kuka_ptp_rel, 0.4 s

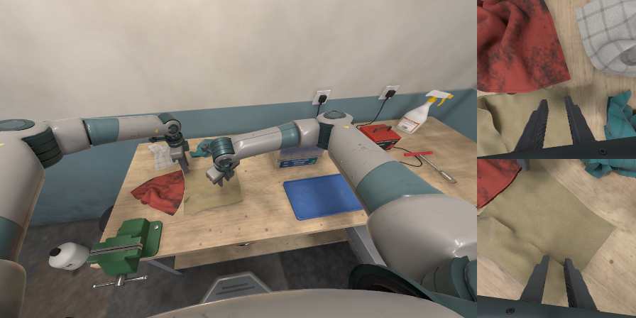R joints 77 19 -97 113 60 -84 61, 541 -1 979, 24 4 -97, 57 -81 11, 28. L joints 86 30 -107 86 -93 71 -28, 660 178 959, 0 -1 -100, 100 8 0, 31. Torso joints 854. Base. Head -8 48. Camera 135 -10 1577, 66 -9 -75, -14 -99 0

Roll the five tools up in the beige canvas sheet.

R: PTP_REL {A1 2.86, A2 2.22, A3 -1.62, A4 -3.70, A5 6.42, A6 3.52, A7 -18.23}
R: GRIP(32.4)
L: PTP_REL {A1 0.13, A2 -0.28, A3 -0.14, A4 -0.02, A5 -0.14, A6 0.32, A7 0.32}
L: GRIP(35.4)
